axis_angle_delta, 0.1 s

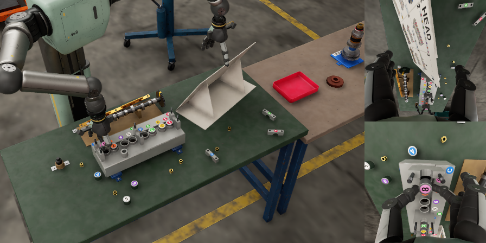R 476 -204 138, 1 1 -100, -99 16 0, 24, tips 0 -22 144, 23 79 145, 0 20 146, -23 82 143. L 564 391 321, 1 0 -100, 97 -24 1, 126, tips 0 76 145, 23 -74 147, 0 -74 147, -23 -74 147. Base. Camera 1505 -797 1438, -49 50 -72, 72 70 0

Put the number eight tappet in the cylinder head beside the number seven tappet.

right position: -0.1 0.1 -1.2; rotation: -0.56 0.83 -0.02 0.1; gripper: 0.9; thumb: 0.0 1.2 -0.4; index: 0.0 0.0 0.0; middle: 0.0 -1.9 -0.7; ring: 0.0 -0.4 0.1
left position: 0.0 0.0 0.0; rotation: 0.47 -0.88 -0.09 0.1
base: 0.0 0.0 0.0
